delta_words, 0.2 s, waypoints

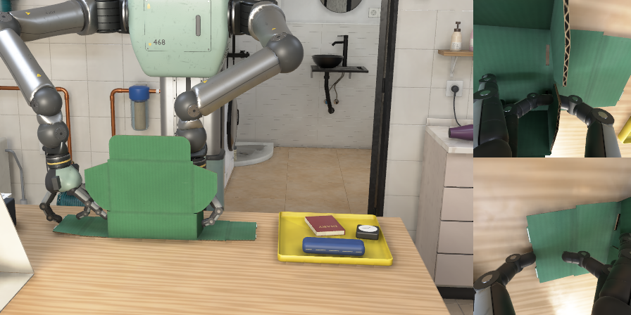R -424 578 1561, 14 99 -1, 99 -15 -6, 38, tips 0 -34 132, 23 101 130, 0 22 130, -23 100 132. L -86 576 1516, 10 99 -4, 99 -10 -8, 0, tips 0 11 129, 23 -91 139, 0 -6 131, -23 -85 141. Base. Camera 595, 0 25 97, 100 -1 0

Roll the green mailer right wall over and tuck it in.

R right 32 up 34 near 4 tipright 1 close 12t500515495i500502498m500503501r500503497 L right 2 down 18 away 1 tipaway 1 ccw 1 tipright 5t500483488i500502501m500527477r500503502 B500500501
